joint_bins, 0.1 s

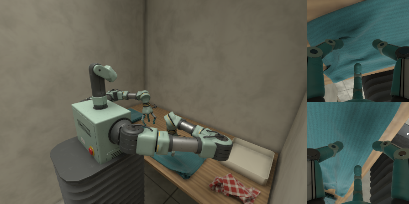R joints 82 50 -86 139 -138 107 64, 373 -183 918, 15 7 -99, -98 17 -14, 65, tips 0 -41 147, 35 20 147, -35 20 147. L joints 82 40 -81 105 -127 102 -37, 506 158 928, 7 -15 -99, 36 -92 17, 65, tips 0 41 147, 35 -20 147, -35 -20 147. Torso joints 354. Base. Camera -254 -624 1531, 67 65 -36, 70 -71 2

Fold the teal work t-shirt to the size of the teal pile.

126 119 128 127 124 135 144 118 128 128 128 128 128 128 128 128 128 130 119 124 118 129 128 116 119 128 128 128 128 128 128 128 128 128 128 128 128 128
